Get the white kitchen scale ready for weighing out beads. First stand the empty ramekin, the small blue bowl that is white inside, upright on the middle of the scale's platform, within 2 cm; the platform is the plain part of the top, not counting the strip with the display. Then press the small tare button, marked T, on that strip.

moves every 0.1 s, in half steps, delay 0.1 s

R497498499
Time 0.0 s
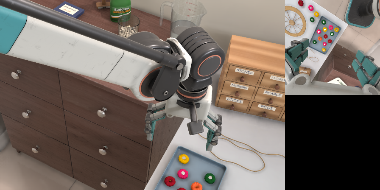C547 R527670380500600500402500518120e434550336

R493498508
R486498521
R475502543
R463504567
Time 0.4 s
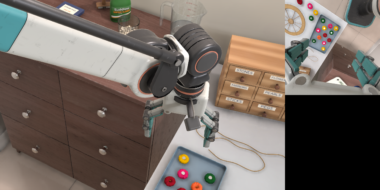C547 R525670384500600500402500518120e434550337

R457506584
R453506593
R451508594
R451508594
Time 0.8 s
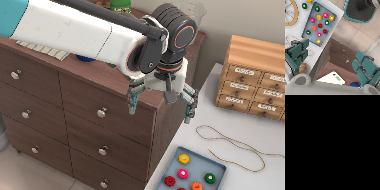C547 R515672403500600499402500518120e434550341

R452508596
R452508596
R451510594
R451510594
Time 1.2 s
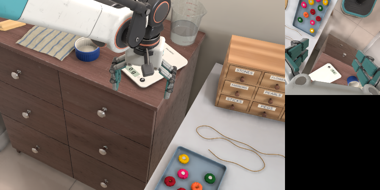C547 R504675424500600499402500518120e435552349

R452512596
R453512595
R453512595
R453514595
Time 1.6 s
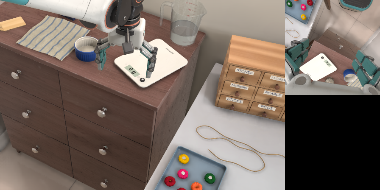C547 R493678446500600499402500518120e437555360

R453516595
R453516593
R453518593
R453520593
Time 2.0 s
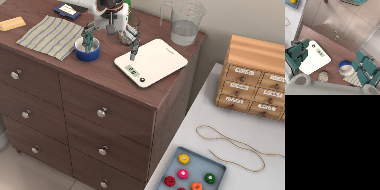C547 R483682467500600499402500518120e437561373

R454522593
R454524593
R456528592
R456534592
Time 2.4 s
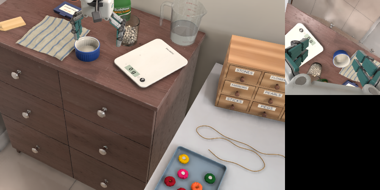C547 R472688488500600499402500518120e437569387

R458540586
R460546583
R468550567
R476554549
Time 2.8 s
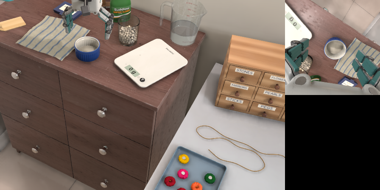C547 R462698507500600499402500518120e435582402

R487546527
R494532510
R498518501
hold
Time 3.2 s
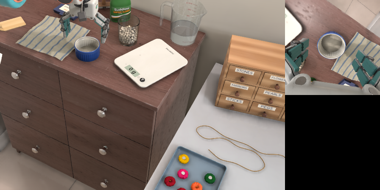C547 R459708513500600499402500518120e434591409

hold
hold
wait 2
R503494496
hold
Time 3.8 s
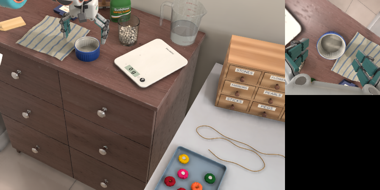C547 R459708513500600500402500518120e434591410

hold
hold
R501508497
R504518498
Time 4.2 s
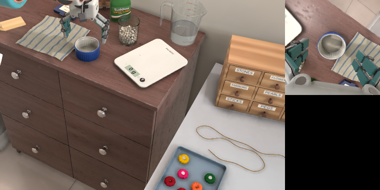C547 R460708513500600500402500518120e434591410

R504530500502500499500
R504538498
R504536498
R504530498
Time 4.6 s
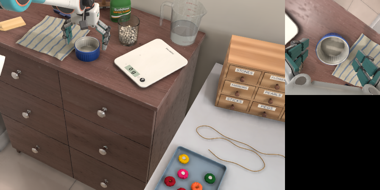C547 R460716513500600500402500518120e435594412

R501522497
R499512498500500500460
R499506498500500500460
R501502497500500500460
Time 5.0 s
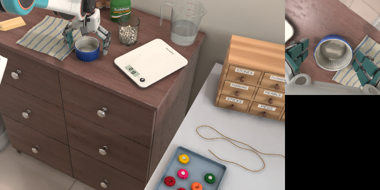C547 R461721513500600500402500518120e436598414

R501498497
R501496497500500500460
R499496498500500500460
R500498500500500500490
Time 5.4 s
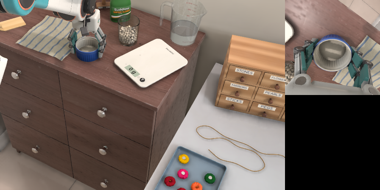C547 R461721513500600500402500518086e436598414

R499498498500500500490
R501498497500500500490
hold
hold
R501484497
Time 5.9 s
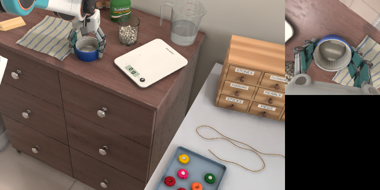C547 R461721513500600500402500518086e436598414

R504466498
R516446496
R532432492
R557442488
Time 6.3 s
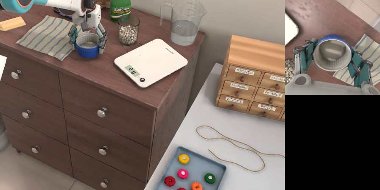C547 R462715513500600500402500518086e436595412

R581464486
R596482485
R602492484
R601496482
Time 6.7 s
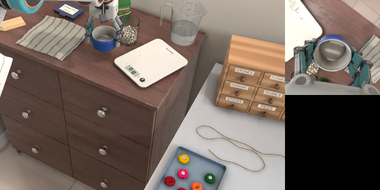C547 R478707511500600500402500518086e443593408

R599498481
R600496483
R598496484
R589502484
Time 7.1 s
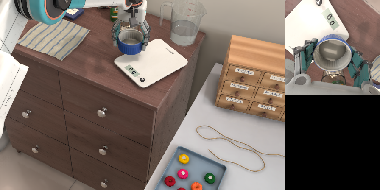C547 R501707507500600500402500518086e453598407

R577510486
R558520489
R536530492
R516526496
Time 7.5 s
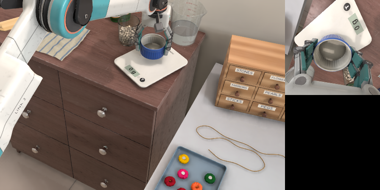C547 R519710505500600500402500518086e462605407

R504518498
R499506498
hold
hold
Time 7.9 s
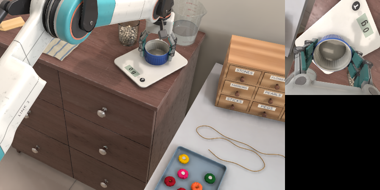C547 R521715505500600500402500518086e463608408

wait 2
R495496498
hold
R496494500
hold
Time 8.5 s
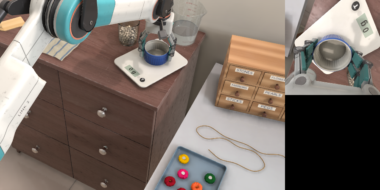C547 R521715505500600500402500518086e463608408

hold
hold
R498498496
R498502496
R497504499498500501500
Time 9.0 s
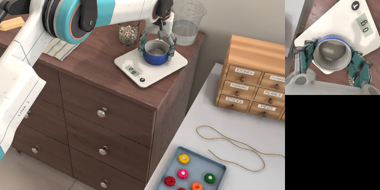C547 R521715505500600500402500518086e463608408

R497502499
R497502499500500500500
R499502498
R499504498
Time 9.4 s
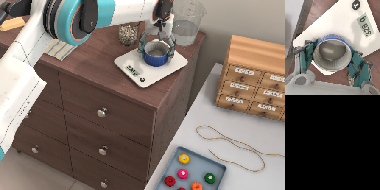C547 R521717505500600500402500518086e463610409

R499496498500500500500
hold
hold
hold
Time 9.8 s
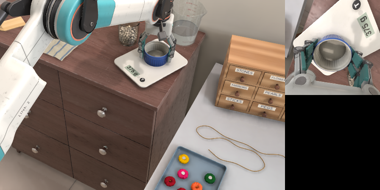C547 R521717505500600500402500518086e463609409

hold
hold
R497498499500500500526
hold
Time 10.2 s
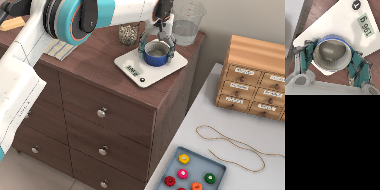C547 R521717505500600500402500518086e463609409

hold
hold
hold
hold
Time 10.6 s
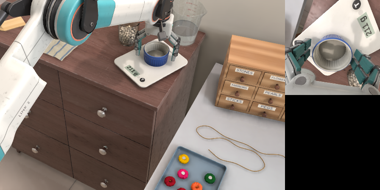C547 R521717505500600500402500518112e463610409

hold
hold
R499482498
R498466496
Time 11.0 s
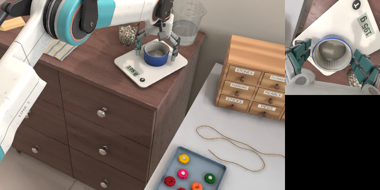C547 R521717505500600500402500518112e463610409

R497448495
R493436490
R486440474504500500500
R475454454506500499460
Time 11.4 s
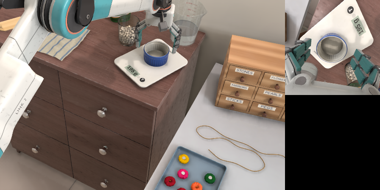C547 R520705503500600500402500518112e462604406

R467476434508500498460
R461496423508500498460
R464520429508500498460
R470540444509500500460
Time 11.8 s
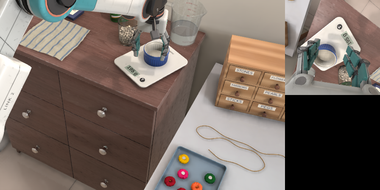C547 R513702489502600507402500518071e457586396

R482548467509500500460
R492548484506500499460
R495536496504500498469
R497522499
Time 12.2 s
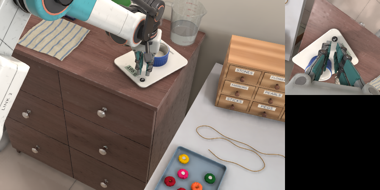C547 R510713482502599513402500518007e457583393

R499508498
R499500498
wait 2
R499498498
R499502498
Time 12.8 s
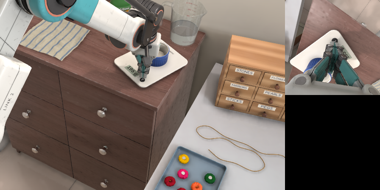C547 R510715483503599513402500518000e458585394

R499504498
R497504499
R497504499
R497506499
